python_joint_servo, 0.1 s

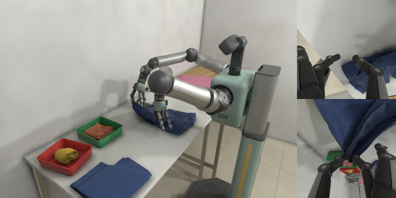R joints 113 -4 -117 61 -42 35 -3, 647 166 153, 10 46 -88, -99 8 -7, 0, tips 0 -8 146, 23 78 145, 0 8 148, -23 89 140. L joints 140 56 -125 137 -77 24 -45, 379 266 135, 0 0 -100, 86 -51 0, 31, tips 0 25 145, 23 -101 130, 0 -24 146, -23 -103 129. Torso joints 618. Base. Camera -180 1178 764, 52 -75 -41, -82 -57 0
right.servo_j([1.970, -0.070, -2.039, 1.072, -0.734, 0.617, -0.044])
right.gripper.move(0.000)
right.move_thumb(0.000, -0.008, 0.146)
right.move_index(0.023, 0.078, 0.145)
right.move_middle(0.000, 0.008, 0.148)
right.move_ring(-0.023, 0.089, 0.140)
left.servo_j([2.441, 0.972, -2.174, 2.392, -1.337, 0.413, -0.780])
left.gripper.move(0.031)
left.move_thumb(0.000, 0.025, 0.145)
left.move_index(0.023, -0.101, 0.130)
left.move_middle(0.000, -0.024, 0.146)
left.move_ring(-0.023, -0.103, 0.129)
torso.move(0.618)
base.move(0.000, 0.000, 0.000)

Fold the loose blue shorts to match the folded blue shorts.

right.servo_j([1.914, -0.103, -2.031, 1.004, -0.695, 0.603, -0.044])
right.move_thumb(0.000, 0.019, 0.130)
right.move_middle(0.000, -0.033, 0.120)
left.move_index(0.023, -0.103, 0.129)
left.move_middle(0.000, -0.023, 0.146)
